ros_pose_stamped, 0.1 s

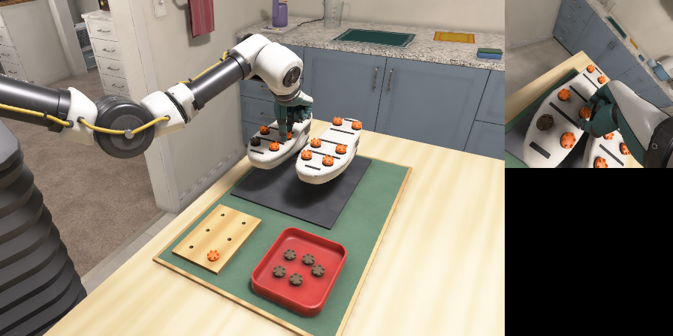R 660 -295 1014, 0 -1 -100, 90 43 -1, 16, tips 15 25 124, 15 69 125, 6 44 71, -10 41 63, -22 40 56. Base. Camera 66 -824 1445, 55 62 -56, 73 -69 -4
pose: {position: {x: 0.6598, y: -0.2954, z: 1.0144}, orientation: {x: 0.535, y: 0.845, z: -0.005, w: 0.002}}
gripper: {position: 0.0164}
thumb: {thumb_x: 0.0147, thumb_y: 0.0252, thumb_z: 0.1240}
index: {index_x: 0.0151, index_y: 0.0689, index_z: 0.1253}
middle: {middle_x: 0.0060, middle_y: 0.0444, middle_z: 0.0713}
ring: {ring_x: -0.0100, ring_y: 0.0406, ring_z: 0.0635}
little: {little_x: -0.0222, little_y: 0.0402, little_z: 0.0563}
base: {forward: 0.0000, left: 0.0000, turn_left: 0.000}

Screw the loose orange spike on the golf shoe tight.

pose: {position: {x: 0.6606, y: -0.2953, z: 1.0144}, orientation: {x: 0.404, y: 0.915, z: -0.001, w: -0.001}}
thumb: {thumb_x: 0.0148, thumb_y: 0.0250, thumb_z: 0.1240}
index: {index_x: 0.0150, index_y: 0.0682, index_z: 0.1251}
middle: {middle_x: 0.0060, middle_y: 0.0443, middle_z: 0.0733}
ring: {ring_x: -0.0098, ring_y: 0.0401, ring_z: 0.0652}
little: {little_x: -0.0218, little_y: 0.0398, little_z: 0.0577}
base: {forward: -0.0001, left: -0.0001, turn_left: 0.000}
